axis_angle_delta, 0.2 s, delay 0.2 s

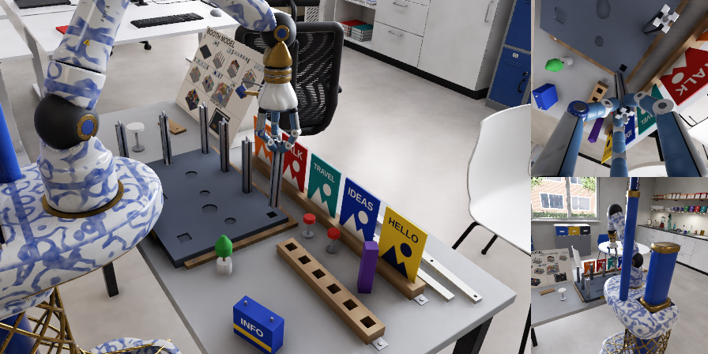R 474 -91 210, -7 -14 -99, 100 1 -7, 10, tips 0 -8 143, 15 6 145, -14 6 145. Base. Camera -68 -880 735, 46 71 -54, 84 -54 2

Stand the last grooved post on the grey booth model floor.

position: 0.1 1.2 -0.6; rotation: 0.97 0.23 0.03 0.3; gripper: 0.0; thumb: 0.0 0.8 -0.5; index: -3.1 -0.7 -2.0; middle: 3.1 -0.8 -2.1
